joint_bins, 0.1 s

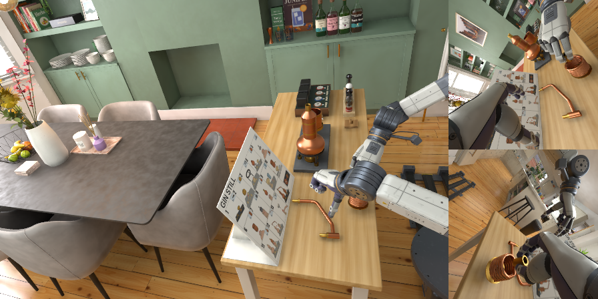R joints 50 6 -59 109 36 -72 1, 473 160 132, 33 15 -93, 26 93 24, 12, tips 15 34 124, 24 60 125, 6 63 125, -10 40 59, -21 39 54. L joints 84 72 -75 97 109 -55 -52, 582 325 210, 34 0 -94, -39 91 -14, 90, tips 15 6 125, 24 -99 126, 7 -99 126, -10 -40 66, -21 -39 59. Torso joints 562. Base. Camera 542 976 899, 36 -74 -58, -93 -29 -21

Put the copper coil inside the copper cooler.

129 139 135 138 138 125 126 0 128 128 128 128 128 128 128 128 128 128 128 128 128 128 128 128 128 128 128 128 128 128 240 128 128 128 128 128 128 128 128 128 128 128 128 128 128 128 128 128 128 128
